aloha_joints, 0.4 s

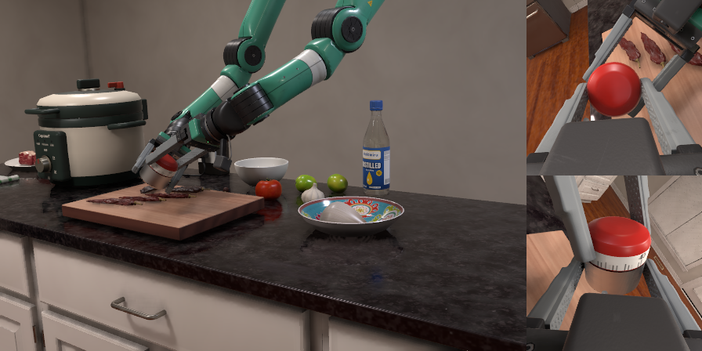R joints 6 21 34 98 -44 -160, 490 -86 117, 72 61 -32, 66 -46 59, 68. L joints -10 35 30 71 -52 -122, 471 -67 149, 32 -81 -49, -93 -16 -33, 61. Torso joints 625. Base. Camera 1056 982 352, -61 -76 -20, -77 63 -4
[-0.173, 0.609, 0.529, 1.244, -0.906, -2.135, 0.76, 0.113, 0.375, 0.591, 1.718, -0.773, -2.784, 0.85, 0.625, 0.000, 0.000, 0.000]

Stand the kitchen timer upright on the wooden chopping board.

[-0.174, 0.607, 0.535, 1.241, -0.906, -2.130, 0.63, 0.125, 0.340, 0.664, 1.671, -0.779, -2.726, 1.00, 0.625, 0.000, 0.000, 0.000]
